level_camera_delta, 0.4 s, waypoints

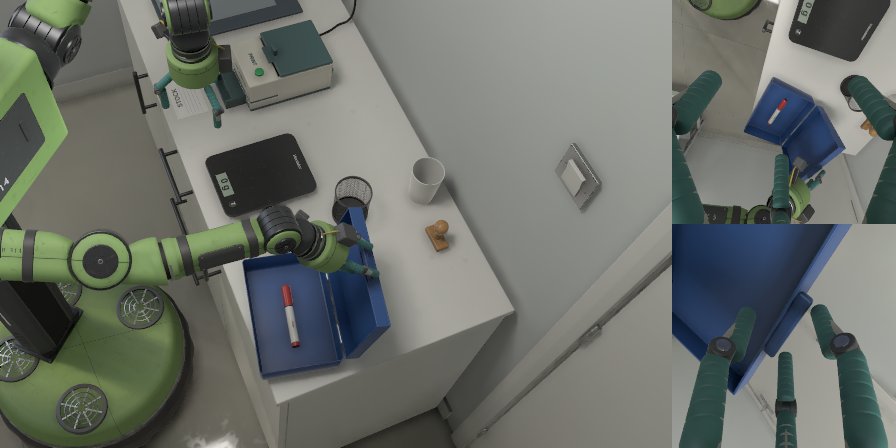R 148 1251 594, 69 72 11, 20 -33 92, 52. L -159 1088 817, 0 100 0, 37 0 93, 102. Camera 1480, 7 88 47, 100 -8 0

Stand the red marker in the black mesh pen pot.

R457479458500500500500 L532547536482459500500
